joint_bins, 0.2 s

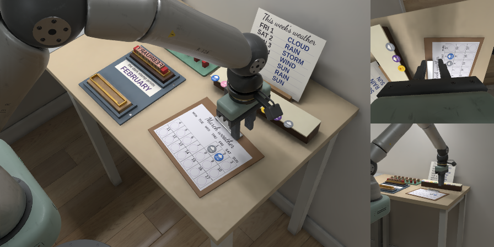R joints 32 40 13 94 -11 48 -100, 553 -215 850, 0 0 -100, -100 8 0, 31. Torso joints 470. Camera 152 -555 1548, 36 50 -79, 74 -67 -9

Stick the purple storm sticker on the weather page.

125 144 130 94 125 147 120 72 128
